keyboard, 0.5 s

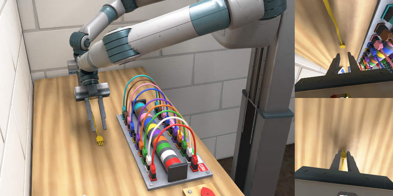R -295 664 1325, -2 100 8, 97 0 26, 23. L -187 647 997, 21 75 -63, 95 0 32, 32. Base. Camera 710, 0 46 89, 100 1 0

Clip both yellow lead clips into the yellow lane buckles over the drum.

R> w1 x23
